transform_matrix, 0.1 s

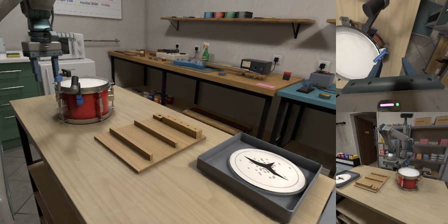R 339 355 194, 0 -1 -100, -95 -32 0, 55. Base. Camera 198 -491 381, 60 70 -37, 77 -63 6
matrix: 0.319 -0.948 -0.003 0.339 -0.948 -0.319 -0.005 0.355 0.004 0.005 -1.000 0.194; gripper: 0.055
base: 0.000 0.000 0.000

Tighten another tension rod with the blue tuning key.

matrix: 0.393 -0.920 0.005 0.356 -0.920 -0.393 -0.001 0.341 0.003 -0.004 -1.000 0.194; gripper: 0.056
